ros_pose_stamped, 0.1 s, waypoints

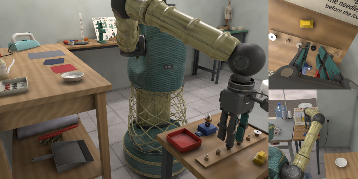R 899 -21 61, 0 0 -100, 34 -94 0, 30. Base. Camera 1363 -382 420, -92 13 -38, 15 99 -1
pose: {position: {x: 0.8994, y: -0.0205, z: 0.0608}, orientation: {x: -0.985, y: -0.173, z: 0.000, w: 0.001}}
gripper: {position: 0.0298}
base: {forward: 0.0000, left: 0.0000, turn_left: 0.000}

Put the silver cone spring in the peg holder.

pose: {position: {x: 0.8873, y: -0.0223, z: 0.0842}, orientation: {x: -0.985, y: -0.173, z: 0.000, w: -0.001}}
base: {forward: 0.0007, left: 0.0000, turn_left: 0.000}
